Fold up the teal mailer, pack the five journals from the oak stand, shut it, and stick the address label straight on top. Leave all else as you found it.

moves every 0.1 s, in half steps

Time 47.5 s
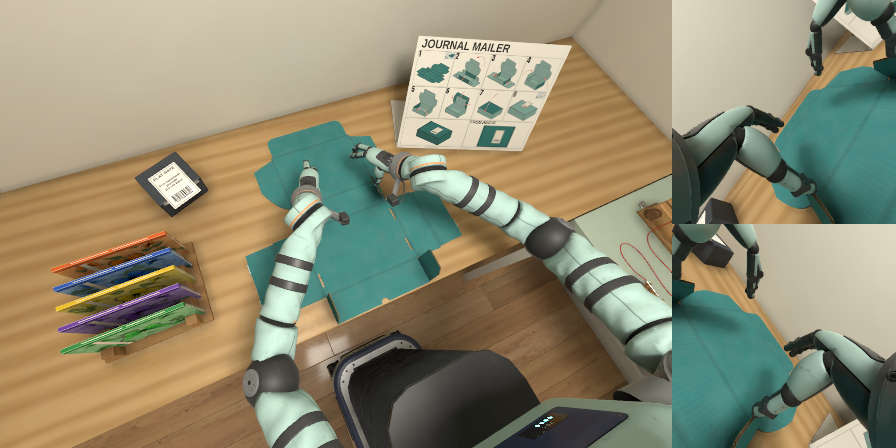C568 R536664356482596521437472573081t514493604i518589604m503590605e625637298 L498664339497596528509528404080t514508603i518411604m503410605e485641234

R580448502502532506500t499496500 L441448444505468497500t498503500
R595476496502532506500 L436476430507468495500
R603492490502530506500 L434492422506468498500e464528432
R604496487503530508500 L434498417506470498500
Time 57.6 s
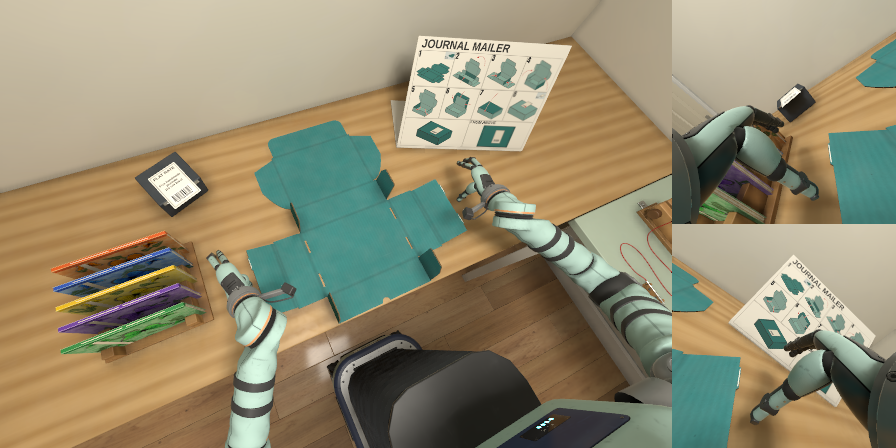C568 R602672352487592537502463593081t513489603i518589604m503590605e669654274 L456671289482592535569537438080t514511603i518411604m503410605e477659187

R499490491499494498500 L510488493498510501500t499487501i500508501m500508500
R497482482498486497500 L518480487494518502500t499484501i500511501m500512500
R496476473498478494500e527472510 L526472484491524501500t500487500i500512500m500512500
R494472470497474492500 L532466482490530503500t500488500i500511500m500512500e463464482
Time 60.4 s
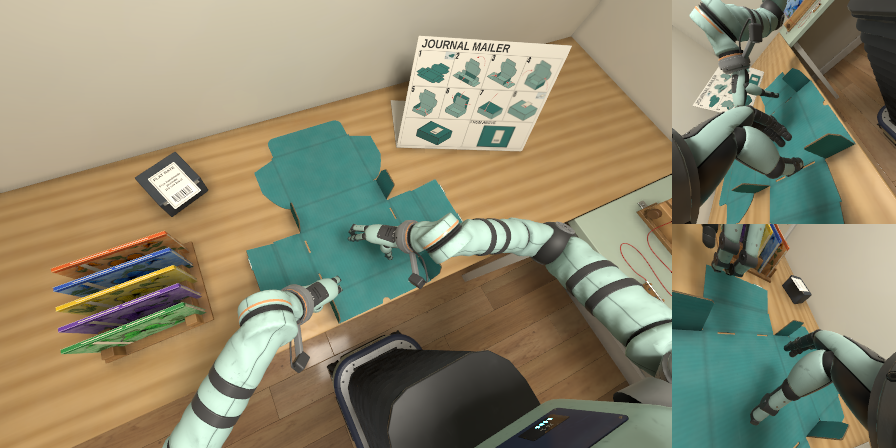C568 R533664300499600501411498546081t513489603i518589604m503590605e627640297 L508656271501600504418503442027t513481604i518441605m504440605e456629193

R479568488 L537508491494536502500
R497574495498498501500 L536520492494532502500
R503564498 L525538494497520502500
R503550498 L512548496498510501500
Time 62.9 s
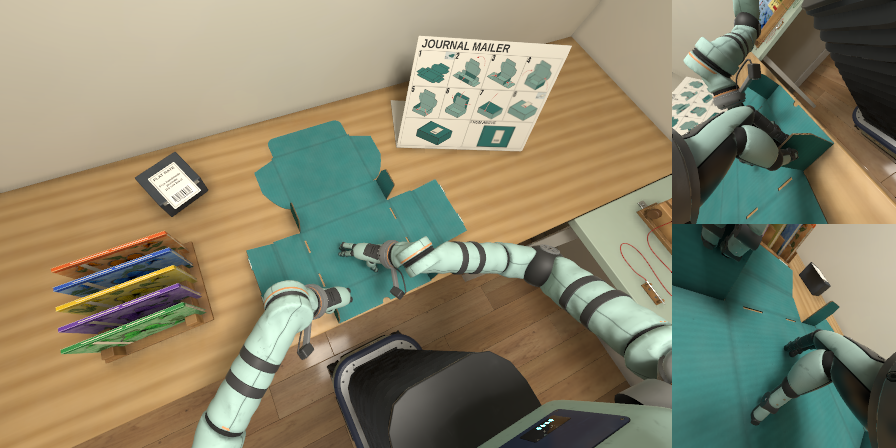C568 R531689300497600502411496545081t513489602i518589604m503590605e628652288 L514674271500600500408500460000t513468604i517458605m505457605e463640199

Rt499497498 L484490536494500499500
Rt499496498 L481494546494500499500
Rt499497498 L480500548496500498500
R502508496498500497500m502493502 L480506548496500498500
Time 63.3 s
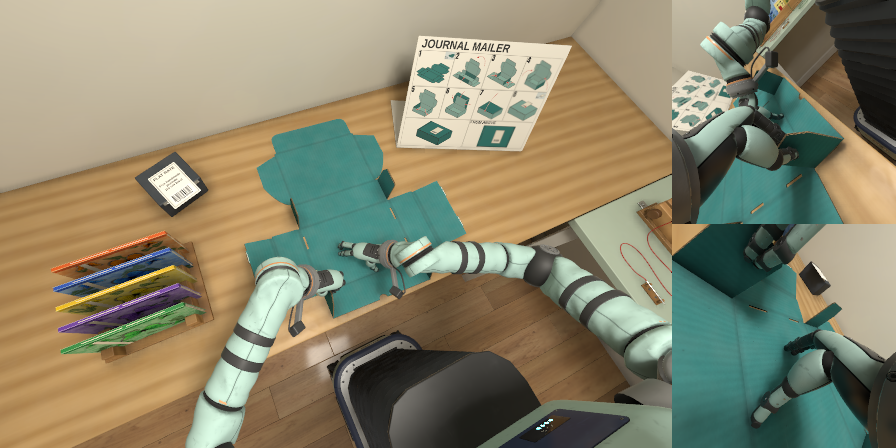C568 R531690300497600502411496545081t512487601i518589604m502595604e628652288 L511673279503600495408500460000t514468604i518459605m507457605e464638207

Rm502492502 L479520547494500499500
Rm503490502 L480530544494500499500
R502508499t501499500m503489502 L482540540494500499500
Rm503488502 L484546533494500499500t504474487i497519490m497511494
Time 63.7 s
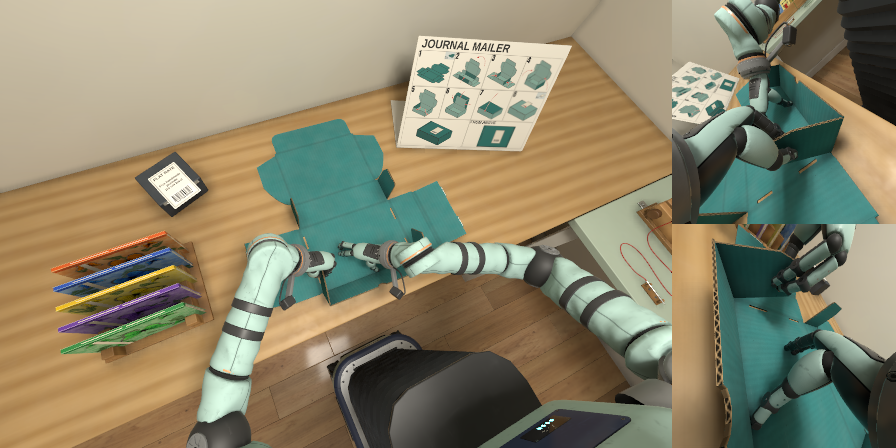C568 R531690300497600502411496545081t511486601i518589604m503595604e628652288 L507677289505599490408501460000t512467603i518459605m507457605e468638216

Rm502488502 L488548521496500501500
Rt503501499m502487502 L491542511498500501500
Rt503501500 L497526502498500501500
Rt503501501m501486503 L499514496t508474487m502510494
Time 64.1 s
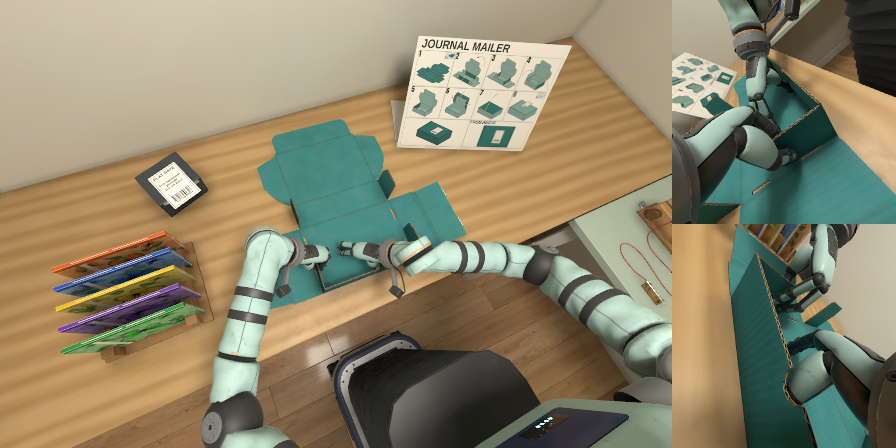C568 R531690300497600502411496545081t511485600i518589604m504593604e628652288 L505684294506599487408500460000t510467603i518459605m502457606e472639220

hold
Rm500486503
Rt502501501m500486503
Rm500485502
Rt502502501 Lm499511493
Rt503503502m499485502
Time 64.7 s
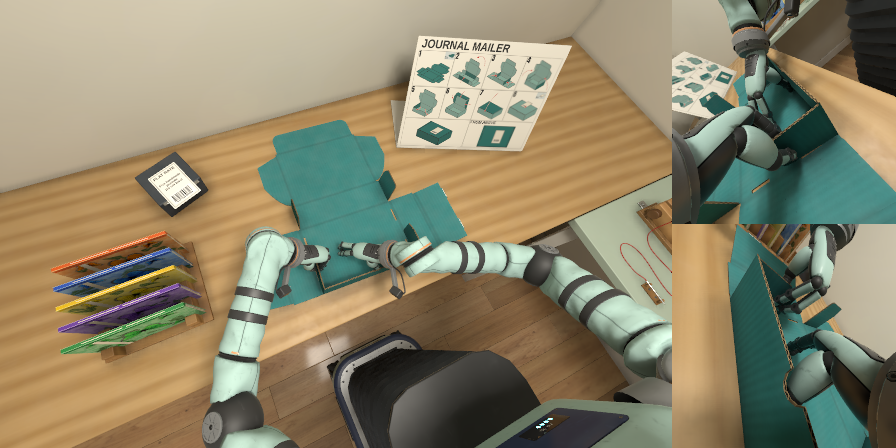C568 R531690300496600502411496545081t512485601i518589604m504592605e628652288 L505684293506599487408500460000t511467604i518459605m506457605e472639220

Rt503505502m499484502 L502498499500500500500
Rt503506502
Rt503507502
Rt503508502m500484502 Lt508473486m498512493
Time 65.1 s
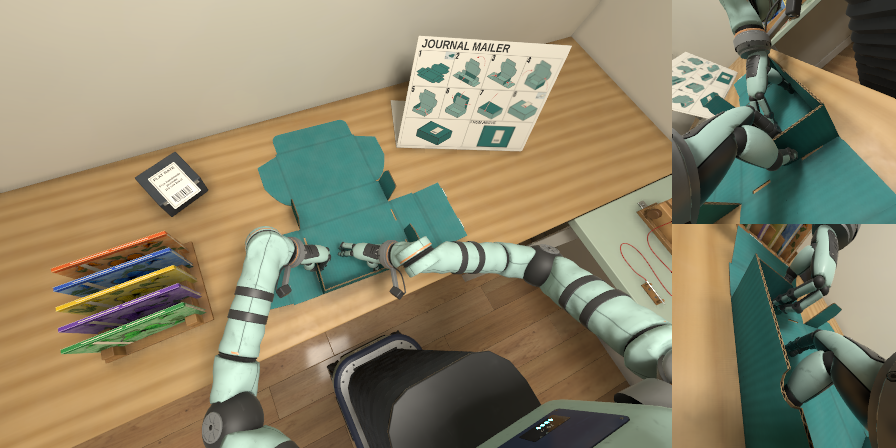C568 R531689300497600502410496544081t513488602i518589604m503590605e628652288 L505683293506599487408500460000t512468604i518459605m506457605e472639221

Rt503508502
Rt503509503 L500498500500500500500
Rt502509503m500486502 Lm500511493
Rt502510503
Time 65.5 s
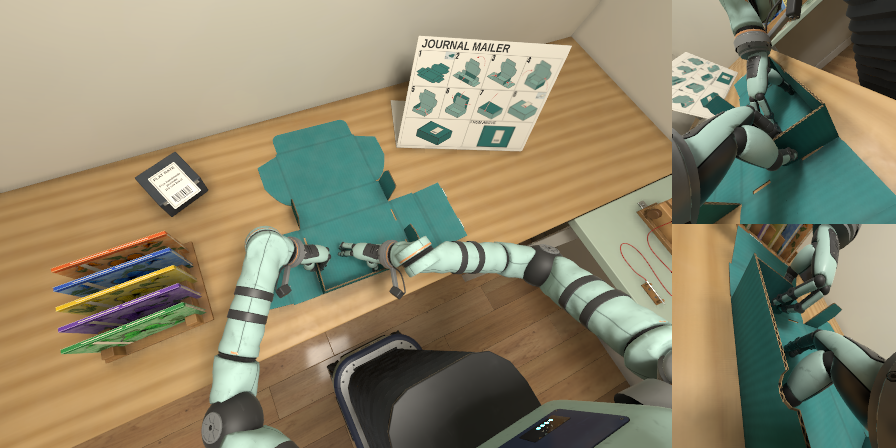C568 R531689300497600502410496544081t513489603i518589604m503589605e627651288 L505683293507599487408501460000t512468604i518459605m504457605e472639221

hold
Lt505481492i498512494m500507496
Rt502510502 Lt501495499i500503499m500502499
Lt500501500i500499500m500499500
Lt500501500i498498500m500498500
Lt500501500i499496501m500498500
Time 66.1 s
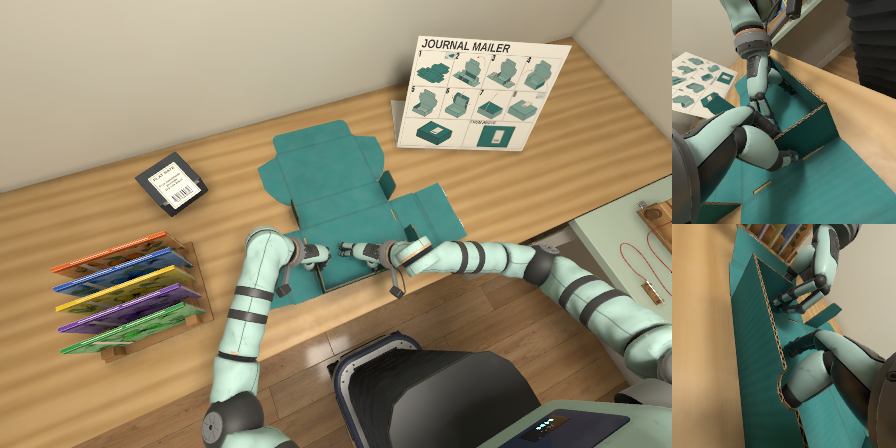C568 R531689300497600502410497544081t513490603i518589604m503589605e627651288 L505683294506599487408501460001t512471604i518459605m503455605e472639221

Rm500487503 Lt500501499i500496500m500497500
Lt500506500i500489500m500492500
Lt500512500i500484500m500489500
Rt501509502m500488502 Li500484499m500488500
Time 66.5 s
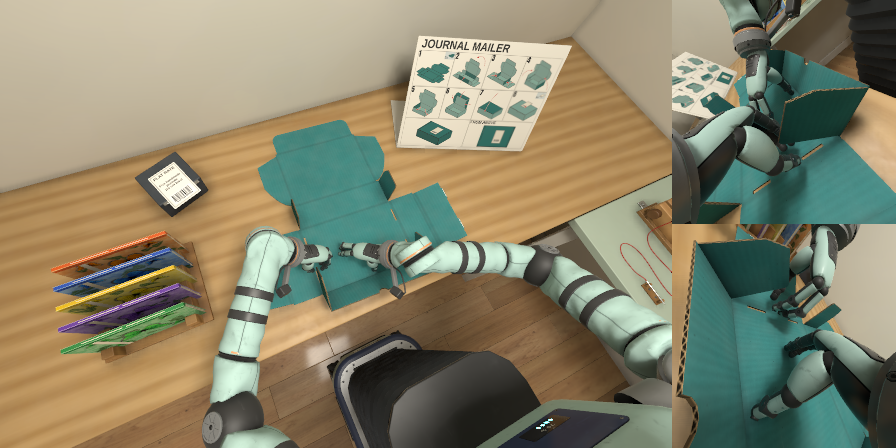C568 R531689300497600502410496544081t514492604i518589604m503588606e628651288 L505683294506599487408501460018t512478604i518447606m503446605e472639221

Lt501505500i500490499
Rt501508502m500489501 Li500496500
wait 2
Rt500507501
Rt500506501m500490501 L502494499
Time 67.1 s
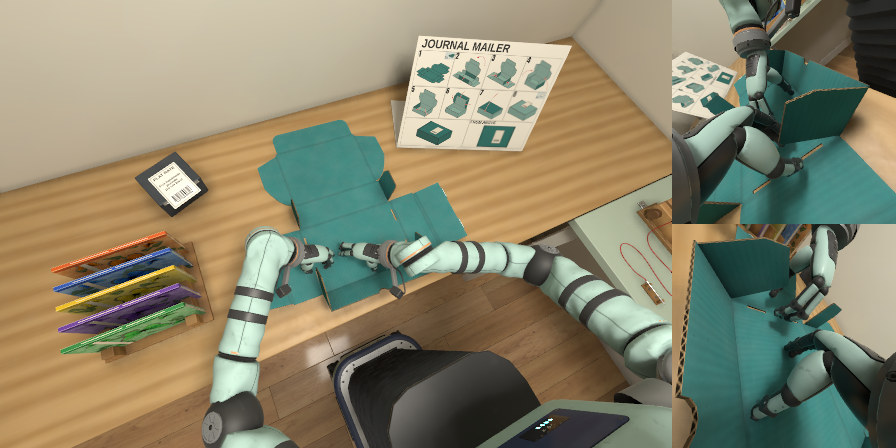C568 R531689300497600502411496544081t514492604i518589604m503588606e627651288 L505683294506599487408501460028t513481604i518441606m503440605e472639221

Rt500505500 L500480497501500502500
Rt500504500 L500458497
Rt500503500m501491501 L500426497
L499408506501502502500
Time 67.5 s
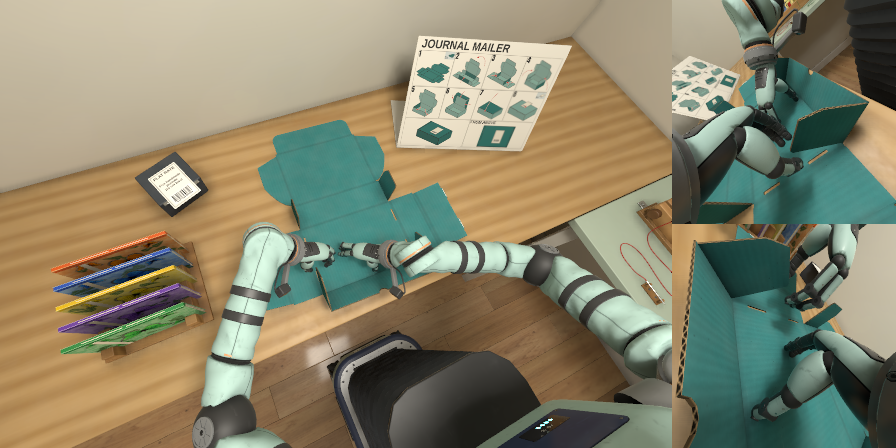C568 R531689300497600502411497545081t514491603i518589604m503589605e627651288 L505674293505599488408500460028t513481604i518441606m503440605e468635220

L490410524508502504500
Rt499503500 L481424546516500506500
L470454568523500508500
Rm500491502 L464482584528500512500
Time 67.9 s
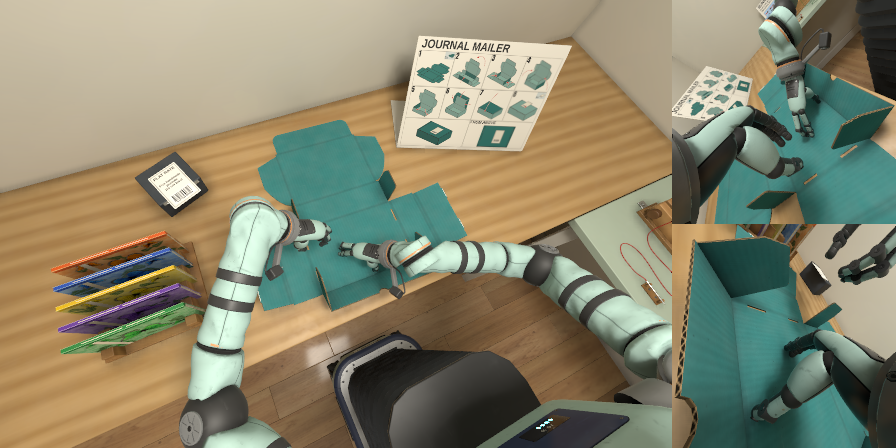C568 R531689300497600502411497545081t513491603i518589604m504589605e627651288 L500659303501600499408500461028t513481604i518441606m503440605e468627226

L465502589531500512500
Rm500492502 L468518579528500512500
L478536555519498509500
L488540531512498506500
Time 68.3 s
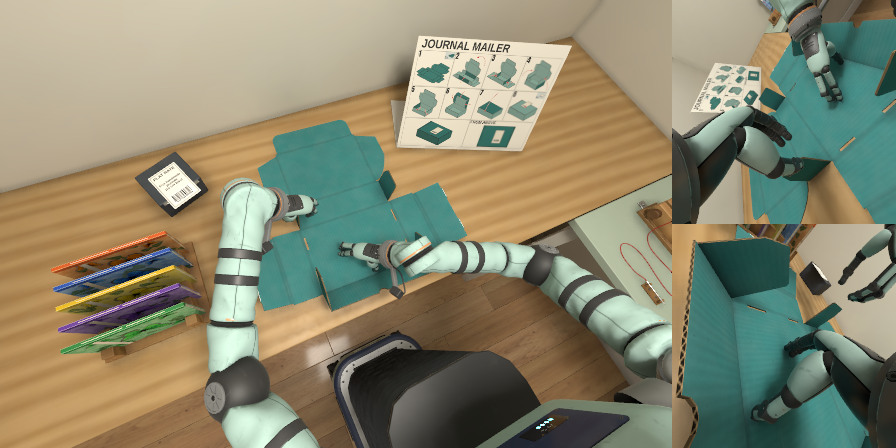C568 R531689300497600502411497545081t513491602i518589604m503589605e627651288 L492662320493598517408500461028t513481604i518441606m503440605e475627234

L495526511
hold
L500500500
hold
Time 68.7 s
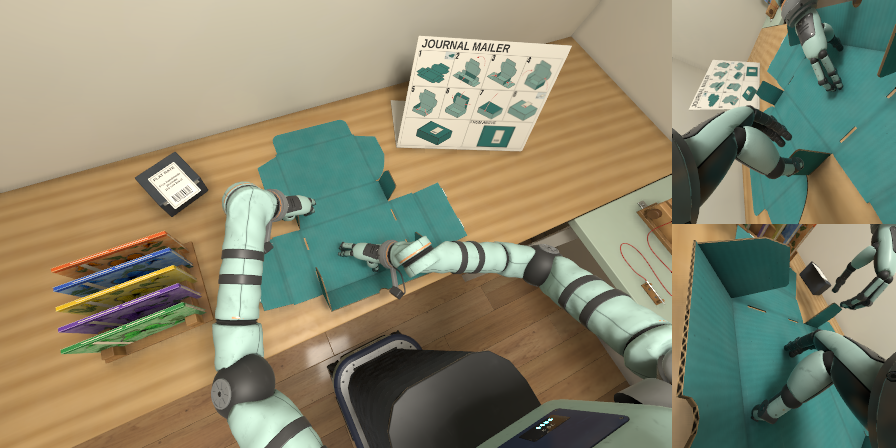C568 R531689300497600502411497545081t513491602i518589604m503589605e627651288 L491666322491598519408500460028t513481604i518441606m503440605e476629235

Rt499503500
hold
Rm500493502
hold
hold
Rt498503501
hold
Rm501493501
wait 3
Rm501494501
hold
Rt498503500
Rm500495502
hold
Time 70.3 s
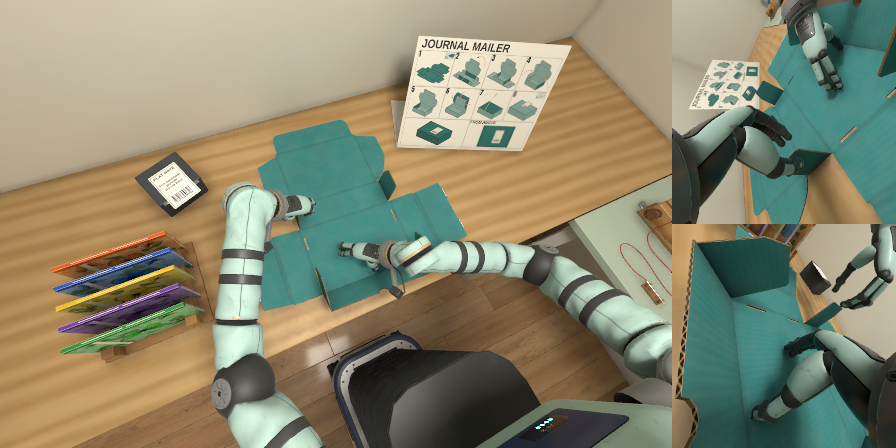C568 R531689300498600502411497545081t513491602i518589604m504589605e627651288 L491666322491598519408500460028t513481604i518441606m503440605e476629235

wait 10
Rm501495501
hold
hold
hold
Rm501495502
hold
hold
hold
hold
Rm501496501
hold
L501498502500502500500t500496500i500505500m500504500
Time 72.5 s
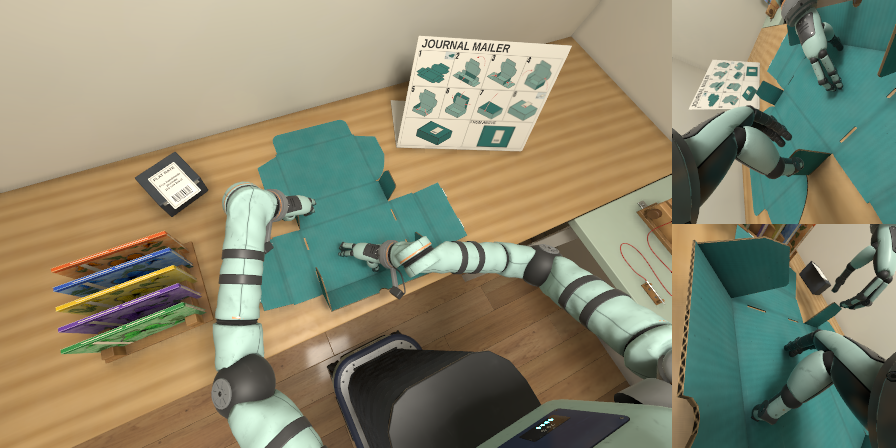C568 R531689300497600502411497545081t513491602i518589604m504589605e627651288 L492666322491598519408500460027t513481604i518441606m503440605e476629235

L501498512500508500500t500495500i500506500m500505500
L498502518500510500500i500506500m500505500
L499518516t500496500i500506500m500506500
L500532510t500497500i500506500m500506500
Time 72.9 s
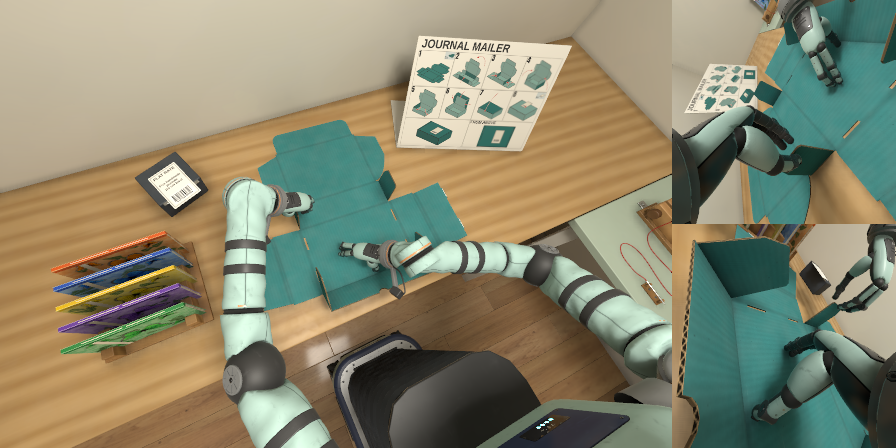C568 R531689300497600502411497545081t513491602i518589604m504589605e627651288 L491669325493598520406500465015t513475604i518448606m503447606e480627239

Rm500496501 L500536507t500497501i500506500m500506500
L499532506t499496500i500506499m500506499
L500518503t499496500i500507500m500506500
Rm500496502 Lt500494500i500506500m500505500
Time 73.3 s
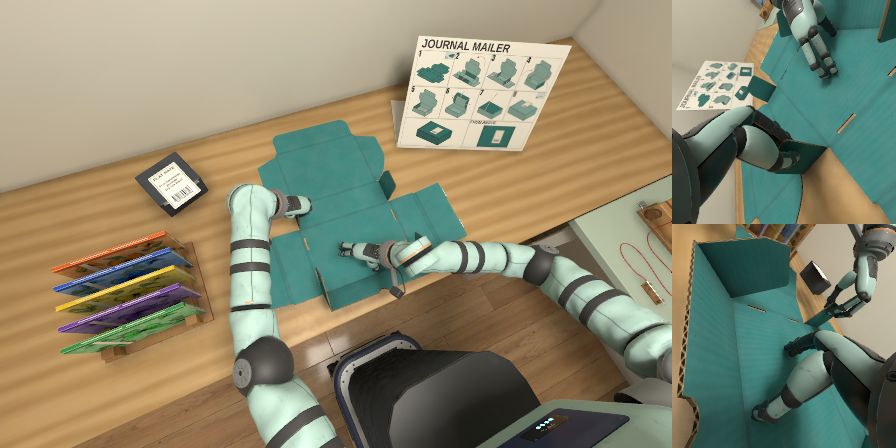C568 R531689300498600501411497545081t513491602i518589604m504589605e627651288 L491675326493598520406500465004t512471605i518455606m503454605e483629241

Lt500495500m500505500
Lt500495500
Lt501492497i499507497m500502498
Lt502481492i498514494m500505497
Lt504472485i497520490m501509494
L502496496
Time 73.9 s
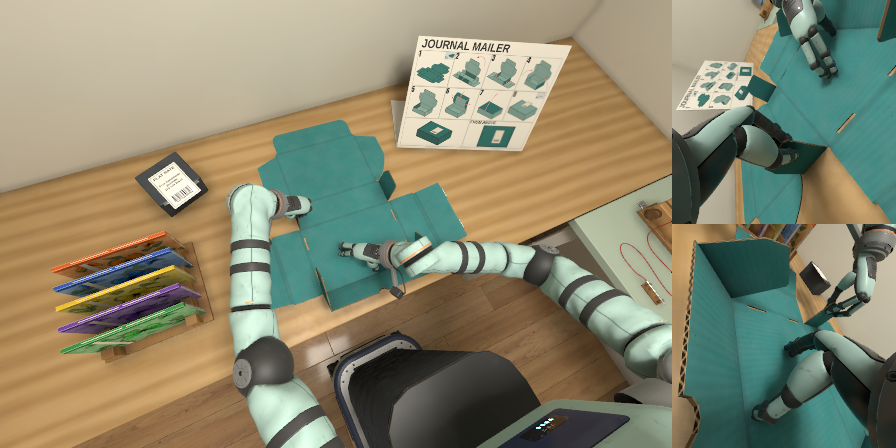C568 R531689300497600502411497545081t513492602i518589604m503589606e627651288 L491675326492598520406500465000t513468604i519458606m503457605e483629241

L507494485t504472486i496521489m501510495
L510492473501500502500
L514496461503500500500
Rm500497501 L517502451t504472485
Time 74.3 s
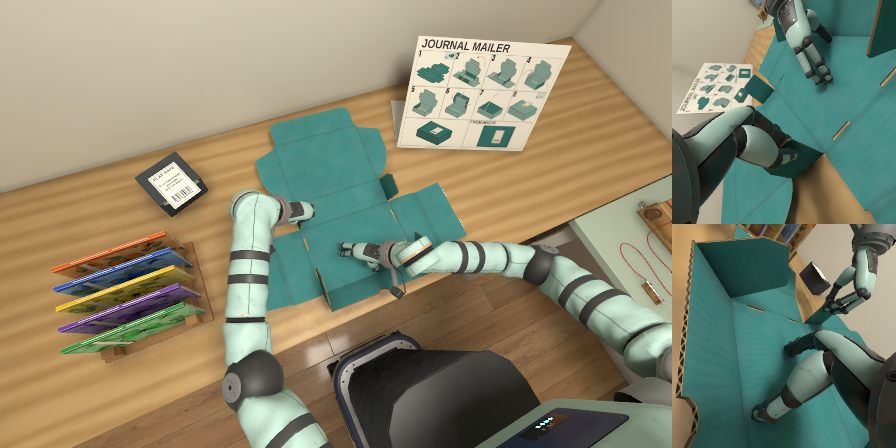C568 R531689300497600502411497545081t513491602i518589604m504589606e628652288 L493674321491597521407500464000t512468604i518459605m507458604e478633234

L517508448503502500500
L518516450
L519526454500500500500
Rm498499500 L517534458500500500500
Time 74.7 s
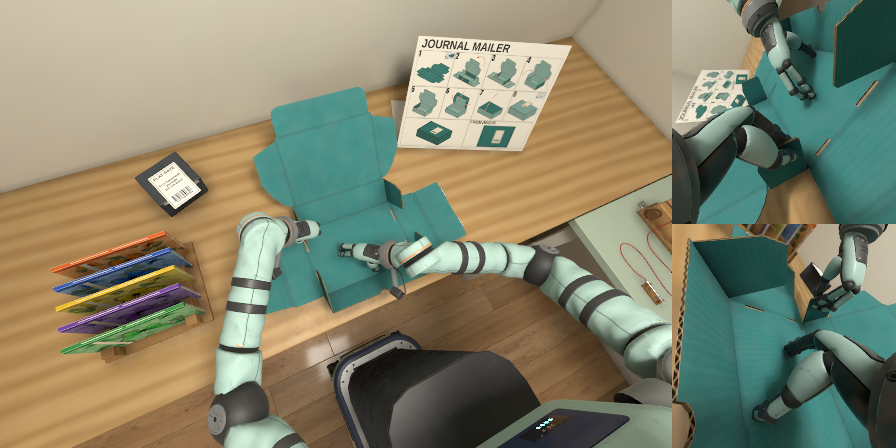C568 R531689299497600502410497544081t513492602i518589604m505588605e628651288 L497677311490597524407500464000t511468604i518459605m507459604e473639223

L513542464500502500500t507471485i497519490
Rm497500500 L511544470502502499500
Rm497500501 L508544480
L505538487500500500500
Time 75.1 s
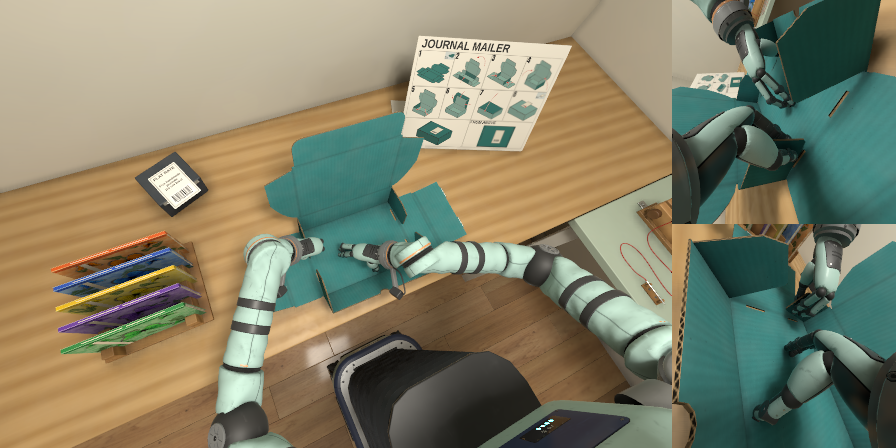C568 R531689299498600501410497544081t512492602i518589604m504589605e627651288 L499685305490596526406500465000t511468604i518459605m507459604e473645216

hold
Rt500502500m497500501 L503510498
Lt508471485
hold
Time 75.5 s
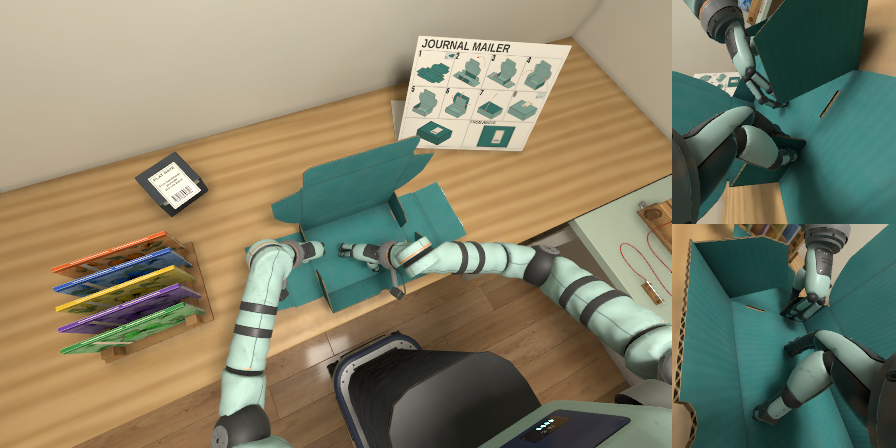C568 R531689299497600501410497544081t512492602i518589604m504589605e627651288 L499687304490596527406500465000t511468604i518459605m507459604e474646215

Rm497501501
hold
Rt501502501m496501501
Lt509470484m498509495
R502496503t500514503i500495501m499494500
R502470503499504498500t500519502i500489501m500488500 Lm499508496
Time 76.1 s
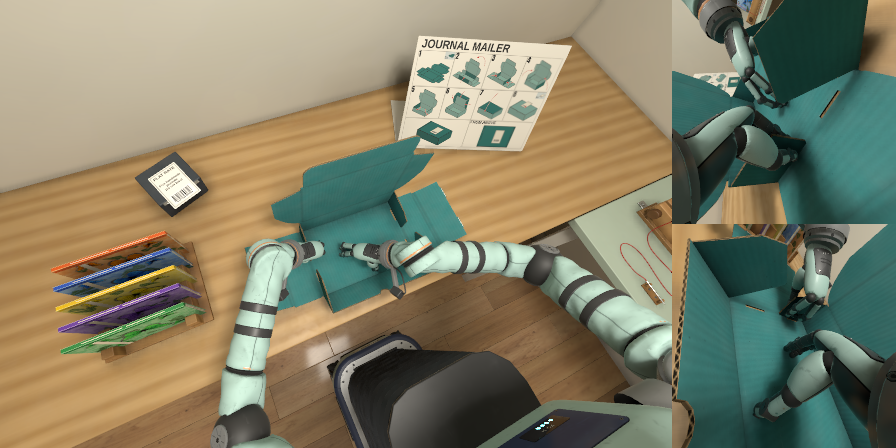C568 R531688300498600501411498545075t512498604i518586605m502586606e627651288 L499688305490596527406500465000t512468604i518459605m502459604e474646215

R497434502499506498500i500488501 Lm502503499
R497410500t500510500i500488500m501489500
R502404499t500507500i500489500m500488500 Lm500506497
R511404502500496500500t500506500i500489500m500488500
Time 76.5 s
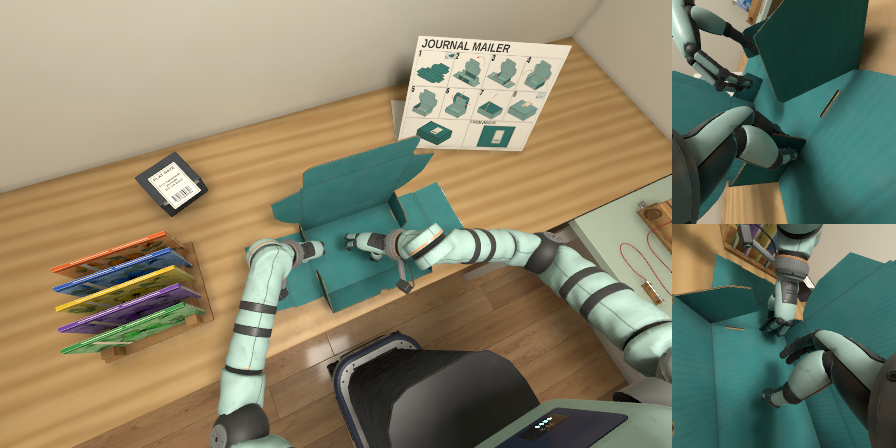C568 R531669300498600501411498546046t512512605i518570606m503571605e625645293 L499688305490596527406500465000t512468604i518458605m503458605e473646215

R526424506500488500500t500506500i500489500m500488500
R541456510502476499500t501502500i500497500m500499500
R553480512502468499500t501515497i500490498m500495498 Lt508471485m502505498
R554490511502466499500t500502500i500496500m500496500
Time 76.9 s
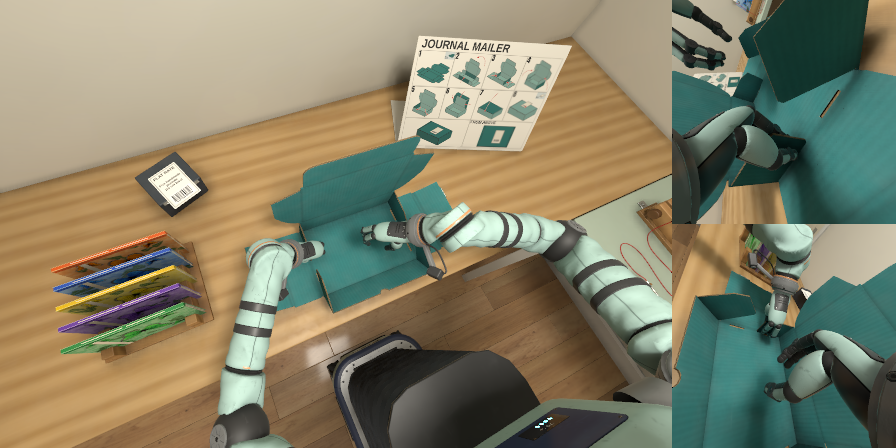C568 R541661302498600502404498529028t513522604i518560605m503563605e633639298 L499688305490596527406500465000t512468604i518458605m503458605e474646215

R554492511502466499500t500504500i500495500m500497500
R554494511502466499500t501511497i500490498m500494499 Li497520489m500507496
R554494511502466499500t500499500i500499500m500499500
R554496511500466497500t500496501i500503501
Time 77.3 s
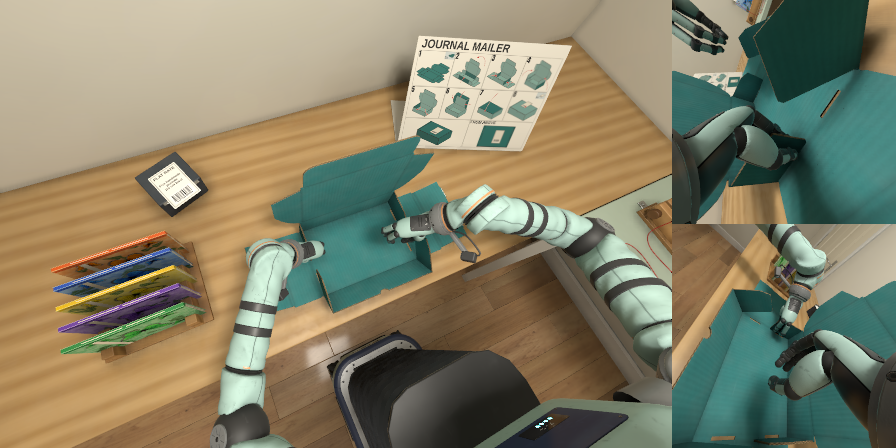C568 R552660305498600504400498503019t513526603i518555604m503559605e645636298 L499688305490596527406500465000t512468604i518458605m503458604e474646215

R554496511500468497500i500506501
R554494511502468499500 Lm501506498
R554496511502466499500t500498500
R554500511500466497500
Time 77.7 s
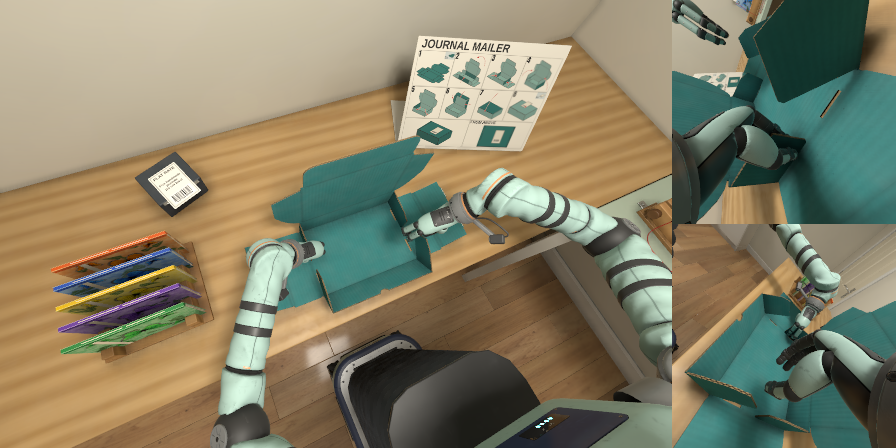C568 R564659308498600505403499477027t513520604i518559605m503560605e655633298 L499688305490596527406500465000t512468604i518458605m503458605e474646215

R546512509499472498500
R530530508500482500500e512520486
R515530504502490499500e502522489
R506516501
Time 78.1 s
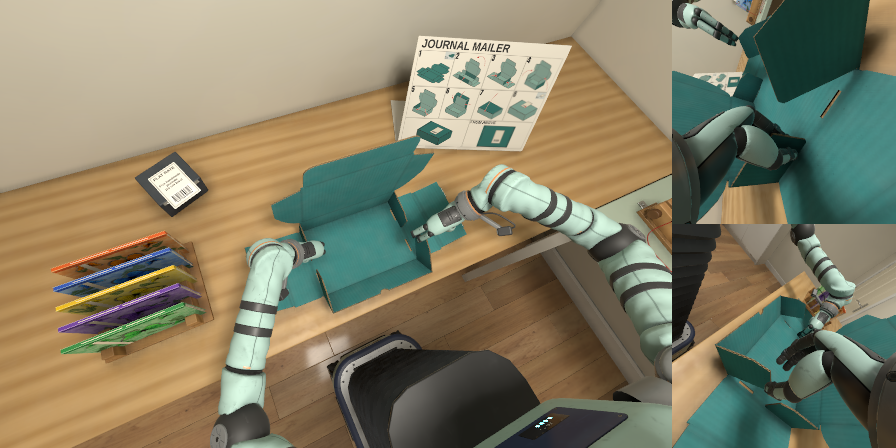C568 R570665309498600505406499465028t513519604i518559605m503560605e659635295 L499688305490596527406500465000t512468604i518458605m503458605e473646215

R502502499
hold
hold
R499512498500498500500t500505500i500496500m500495500
R497528500
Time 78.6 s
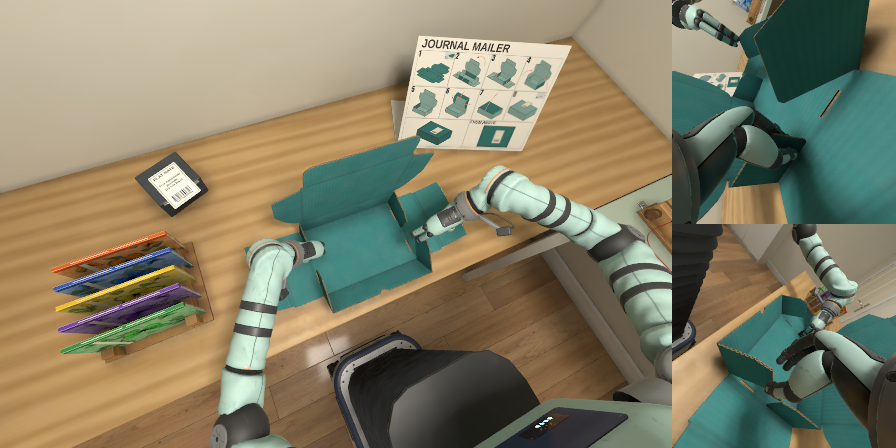C568 R570666309498600505406500465026t513520604i518559605m503559605e659636295 L499688305490596527406500465000t512468604i518458605m503458605e473646215

R497532500i500496500
R497530500500498500500t500504500i500496500m500495500
R499530498t500503500i500496500m500495500
R499528498500498500500t500503500i500496500
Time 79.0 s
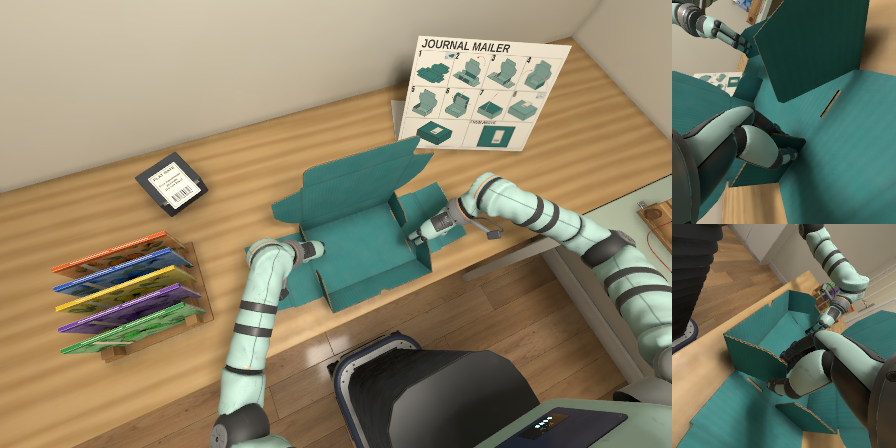C568 R569674310498600505407500464015t513525604i518553605m503552605e658640293 L499688305490596527406500465000t512468604i518458605m503458605e473646215

R499516498t500504500i500496500m500495500
Rt500504500i500496500m500495500
Rt500504500i500495500m500495500 Lm501507496
Rt500504500i500495500m500495500
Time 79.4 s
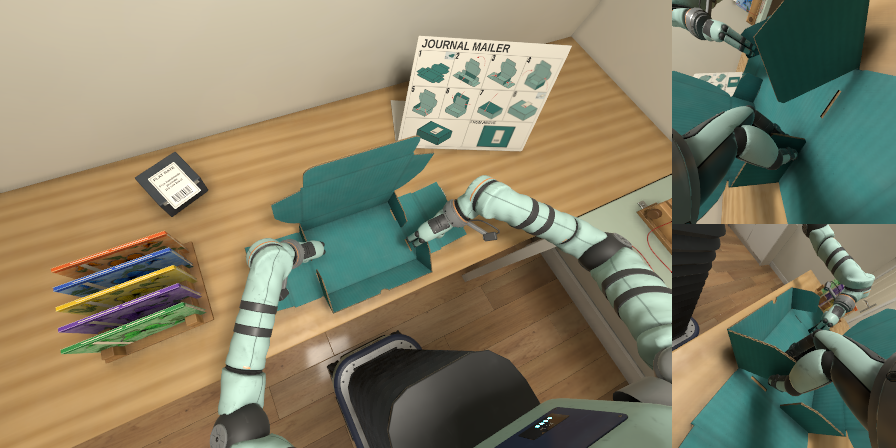C568 R569676310498600505407500463006t513529604i518549605m503547605e657641292 L499688305490596527406500465000t512468604i518458605m503458605e473646215

Rt500504500i500495500m500495500
Rt499504500i500495500
Rt500505499i500497499m500498499
R500500500t501516493i499491495m501495496
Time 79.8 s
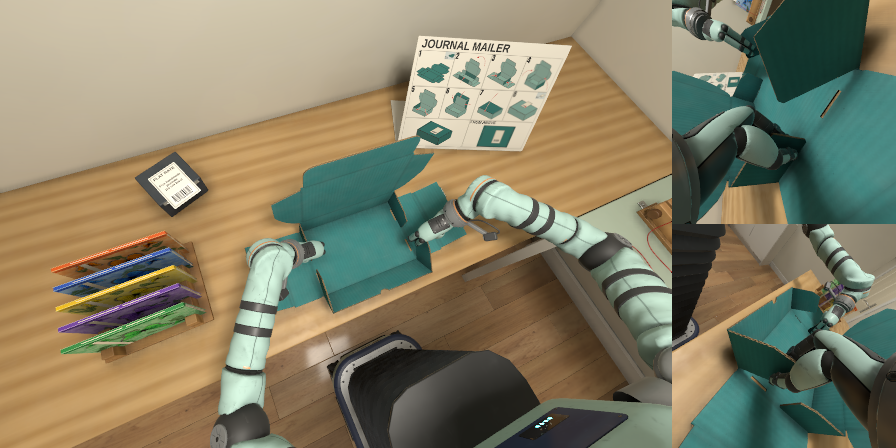C568 R569676310498600505407500463000t513531605i518544606m503544606e658641292 L499688305490596527406500465000t512468604i518458605m503458605e473646215

R496504508497500500500t503526487i499485492m501492495
R493510515493500497500t503527485i499484491m501491494
R492518523492500496500i499483491m500490494
R489524525492500496500
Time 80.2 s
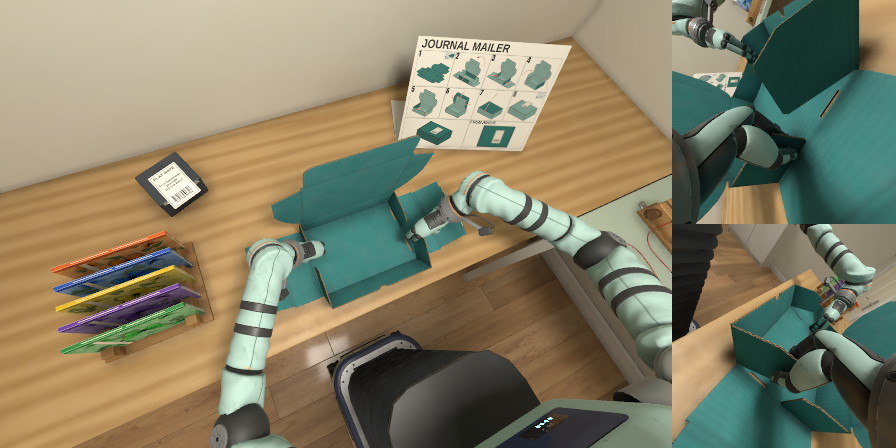C568 R568679313500600500407500463000t513534604i516543604m504544605e654641293 L499688305490596527406500465000t512468604i518458605m503458605e473646215

R490530524492500496500t504525487
R492532520492500496500i498484492m502490495
R496532515492500496500
R497528510493500497500 L500502497500500500500
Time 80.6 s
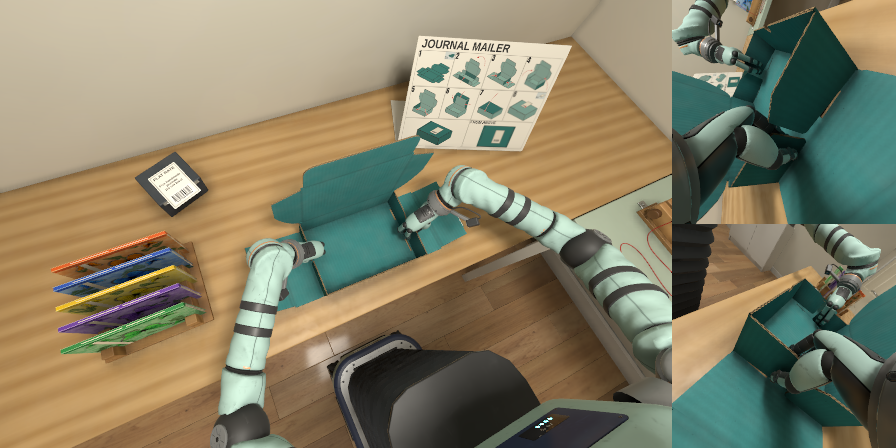C568 R566685317503600493407500463000t514533604i519543604m501543605e647642294 L499688305490596527406500465000t512468604i518458605m503458605e474646215

R498516504 L500504497511500505500
L501504494524500510500
R502504499t501526486m503490494 L503506493531500512500
L502506496531500512500
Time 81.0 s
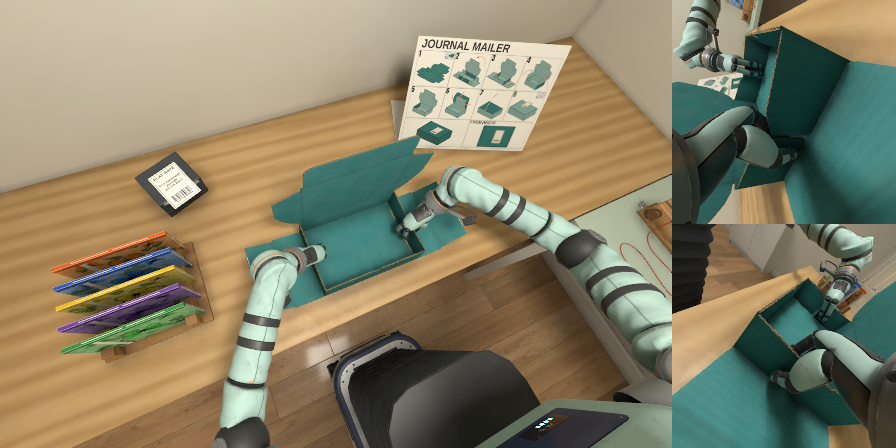C568 R565687318503600491407499463000t514533604i519543604m501543605e646643294 L499688304484590541406500465000t512467604i518458605m503458605e474650209

L502506496531500512500
L502506496531500512500
L502506496531502512500
Rm503489493 L500506497531502512500
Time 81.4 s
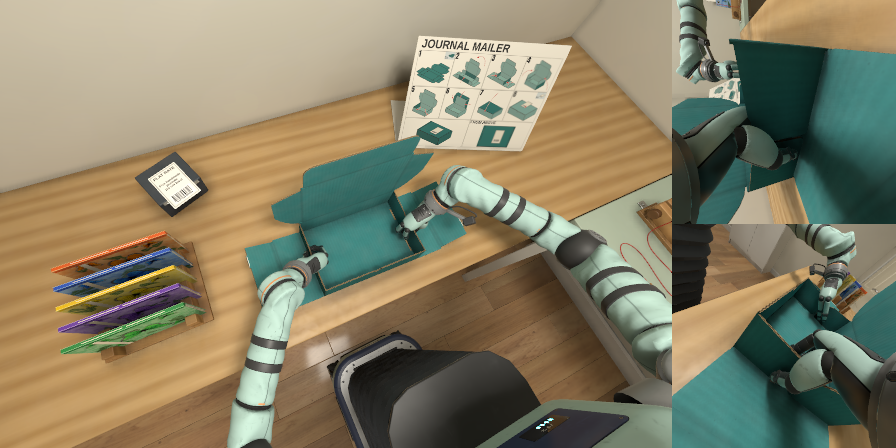C568 R565687318503600491407499463000t514533604i519543604m501543605e646643294 L499688304477576561406499465000t513468604i518458605m503458605e476656200

L500506497520500508500
hold
hold
Rt501526487m499490494
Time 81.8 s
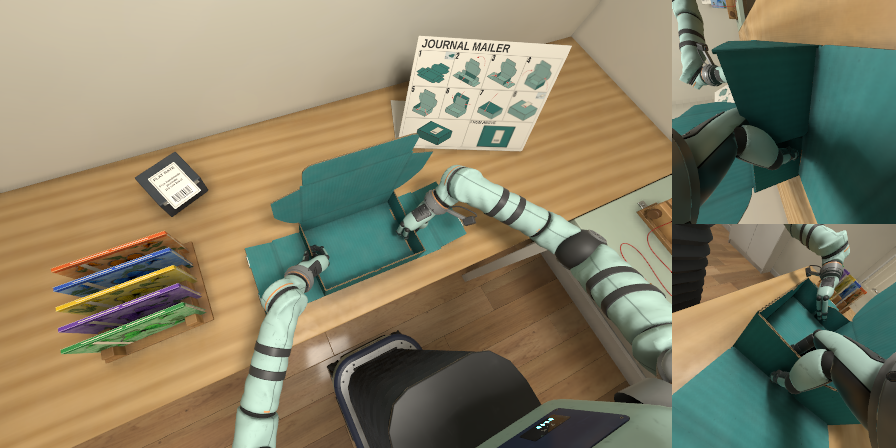C568 R565687318503600491407499463000t514534604i519543604m505543605e646643294 L500687304474571566407499465000t513468604i518458605m503458605e477658198

R499498498500500500500
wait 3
R499498498500500500500
hold
hold
Lt506472485
R499498498500500500500
hold
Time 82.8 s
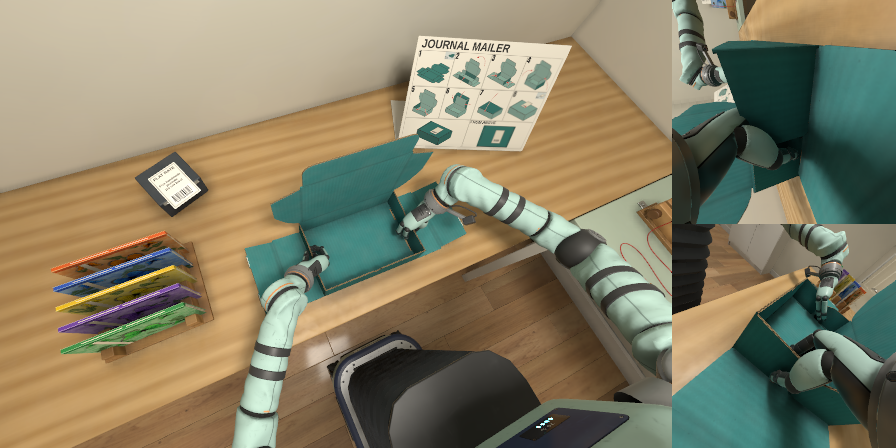C568 R565687318503599489407499463000t514533604i518543604m505543605e645643294 L500687304475571565407499465000t513468604i518458605m503458605e477658198

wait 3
Rt500515494i498492496m500494497
Rt500501500i500499500m500499500
Rt500499500i500501500m500501500
Rt500499500i501502500m500502500
Rt500499499m500502499
Rt500498500i500503500m500503500
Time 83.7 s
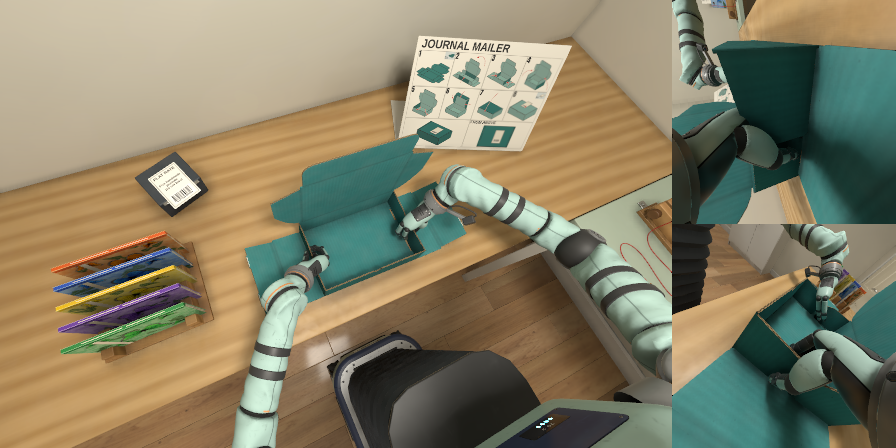C568 R565687318503599490407499463002t514530604i519545605m505546605e645643294 L500687304475571565407499465000t513468604i518458605m503458605e477658198

Rt500492500i500509500m500509500
Rt499486500i500514501m500512500
Rt499484500i499518501m499515500
Rt499489500m499513500
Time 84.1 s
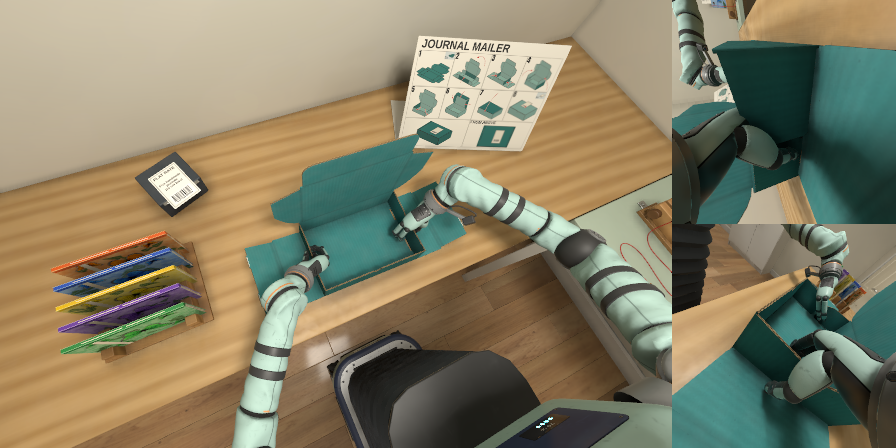C568 R565687318503599490407499463031t513517604i518561606m504559605e645643294 L500687304475571565407499465000t513468604i518458605m503458605e477658198

hold
hold
hold
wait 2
Lt505472485m501508495
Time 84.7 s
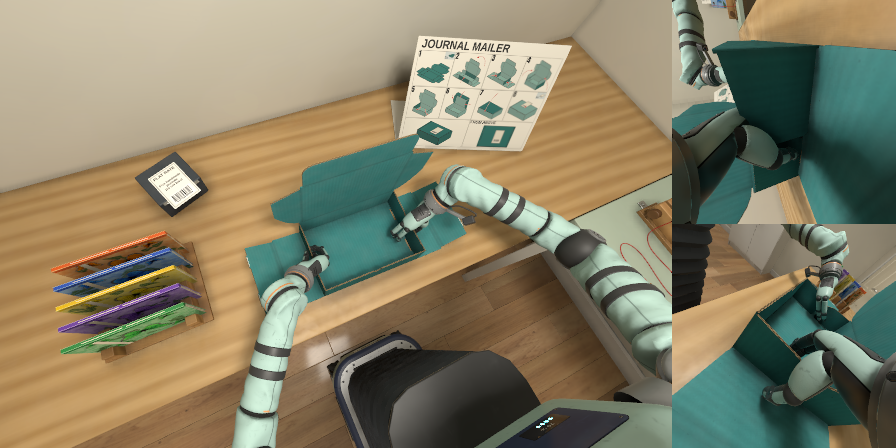C568 R565687318503599490407499463040t513513604i518565606m504566605e645643294 L500687304475571565407499465000t513468604i518458605m503458605e477658198

R502486499503500500500
R503464500507500500500
R505440504507502500500 Lt505472486m499509495
R508414504505504504500
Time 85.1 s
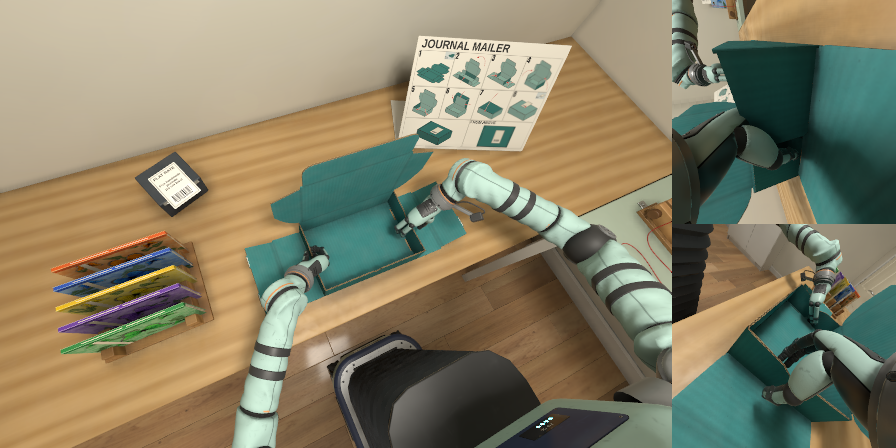C568 R566677319502600494407500464040t513513604i518565606m504566605e648640296 L500687304475571565407499465000t513468604i518458605m503458605e477658198

R512412506502512503500
R521436509498524501500 Lm502506496
R530458511497532502500
R533472511495536503500
